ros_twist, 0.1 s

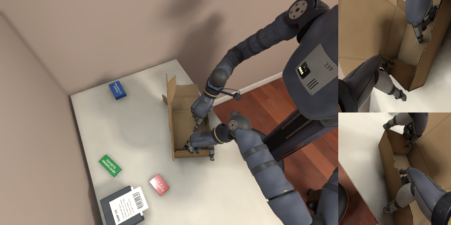R 433 -31 15, -7 -6 -100, 70 71 -9, 76, tips 15 -12 123, 19 113 121, 6 44 74, -10 40 66, -21 39 60. L 491 147 66, 12 38 -92, -86 50 9, 70, tips 15 12 123, 19 -100 126, 6 -45 79, -10 -40 66, -21 -39 60. Base. Camera 623 381 776, -4 -52 -85, -100 9 0

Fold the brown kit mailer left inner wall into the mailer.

right_twist: {linear: {x: 0.002, y: 0.018, z: 0.000}, angular: {x: 0.00, y: 0.00, z: 0.00}}
right_gripper: {position: 0.061}
right_thumb: {thumb_x: 0.000, thumb_y: 0.000, thumb_z: 0.000}
right_index: {index_x: 0.000, index_y: 0.000, index_z: 0.000}
right_middle: {middle_x: 0.000, middle_y: 0.000, middle_z: 0.000}
right_ring: {ring_x: 0.000, ring_y: 0.000, ring_z: 0.000}
right_little: {little_x: 0.000, little_y: 0.000, little_z: 0.000}
left_twist: {linear: {x: -0.005, y: 0.003, z: -0.054}, angular: {x: 0.00, y: 0.00, z: 0.00}}
left_gripper: {position: 0.066}
left_thumb: {thumb_x: 0.000, thumb_y: 0.000, thumb_z: 0.000}
left_index: {index_x: 0.000, index_y: 0.000, index_z: 0.000}
left_middle: {middle_x: 0.001, middle_y: 0.009, middle_z: -0.044}
left_ring: {ring_x: 0.000, ring_y: 0.000, ring_z: 0.000}
left_little: {little_x: 0.000, little_y: 0.000, little_z: 0.000}
cmd_vel: {linear: {x: 0.000, y: 0.000}, angular: {z: 0.00}}
